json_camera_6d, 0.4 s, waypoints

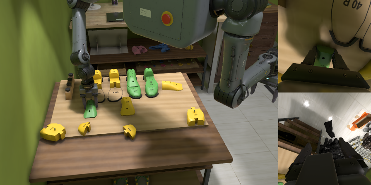R 607 13 1293, 1 83 55, 73 37 -57, 94. L -267 70 1458, 1 84 55, 98 -11 15, 52. Base. Camera 892, -1 -83 -55
{"right": {"position": [0.607, 0.013, 1.293], "rotation": [0.683, -0.408, 0.606, 0.730, 0.373, -0.572], "gripper": 0.094}, "left": {"position": [-0.267, 0.070, 1.458], "rotation": [-0.180, -0.538, 0.823, 0.984, -0.105, 0.146], "gripper": 0.052}, "base": [0.000, 0.000, 0.000]}

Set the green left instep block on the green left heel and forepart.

{"right": {"position": [0.607, 0.014, 1.293], "rotation": [0.683, -0.407, 0.606, 0.730, 0.373, -0.573], "gripper": 0.094}, "left": {"position": [-0.247, 0.031, 1.451], "rotation": [-0.180, -0.538, 0.823, 0.984, -0.105, 0.146], "gripper": 0.042}, "base": [0.000, 0.000, -0.001]}
